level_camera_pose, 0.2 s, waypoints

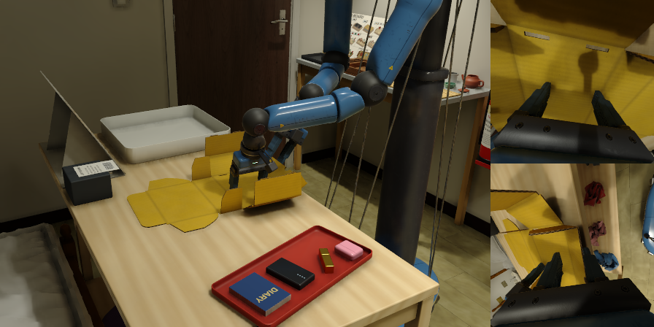R 94 610 1444, -50 84 -23, 76 55 35, 41. L 7 645 1303, -10 97 21, -90 0 -43, 79. Base. Camera 663, 0 40 92, 100 0 0
R524653611450584477576555535041 L502661576490597521410500457079 B500500500

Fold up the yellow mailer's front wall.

R519649608462591482582542538040 L502663576490597522409501458080
